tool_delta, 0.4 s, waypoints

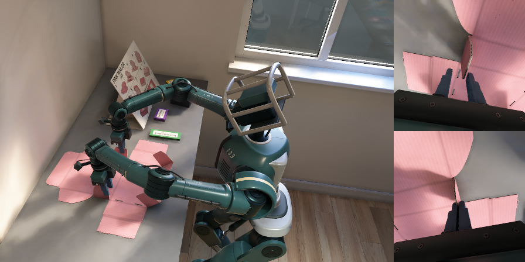R -228 1118 1183, 6 100 -2, 17 1 98, 2. L -247 1113 951, 15 99 -3, 17 1 99, 30. Base. Camera 2031, 6 64 77, 100 -9 0

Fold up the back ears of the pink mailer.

R483501499500529500498 L500500500 B500500500
